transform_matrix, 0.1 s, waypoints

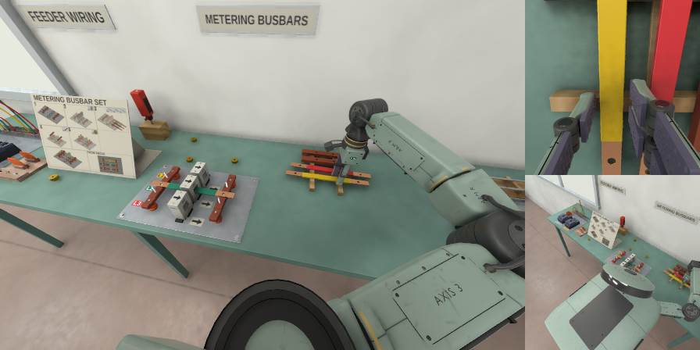R 739 -168 39, 0 0 -100, 100 1 0, 32. Base. Head 12 45. Camera 236 17 500, 69 15 -71, 21 -98 0
matrix: -0.011 1.000 -0.001 0.739 1.000 0.011 -0.004 -0.168 -0.004 -0.001 -1.000 0.039; gripper: 0.032
base: 0.000 0.000 0.000
head: 0.209 0.784

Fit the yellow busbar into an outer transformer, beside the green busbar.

matrix: 0.000 1.000 0.001 0.739 1.000 0.000 0.002 -0.168 0.002 0.001 -1.000 0.040; gripper: 0.010
head: 0.205 0.783
